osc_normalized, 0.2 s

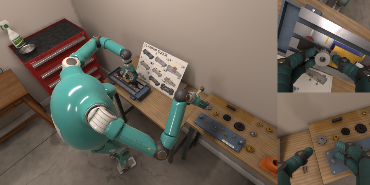R 563 -391 230, 69 -6 -72, -9 -100 0, 41, tips 0 -30 145, 12 29 146, -12 29 147. L 382 129 125, 0 0 -100, -55 84 0, 31, tips 0 25 145, 12 -24 147, -12 -24 146. Base. Camera 5 -710 1066, 28 56 -78, 82 -56 -11

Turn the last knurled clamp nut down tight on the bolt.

[0.000, 0.000, 0.000, 0.000, 0.000, 0.000, 0.33, 0.000, 0.000, 0.000, 0.000, 0.000, 0.000, 0.000, 0.000, 0.000, 0.002, -0.003, 0.000, 0.002, -0.002, 0.660, 0.51, 0.000, 0.000, 0.000, 0.000, 0.000, 0.000, 0.000, 0.000, 0.000, 0.000, 0.000, 0.000]
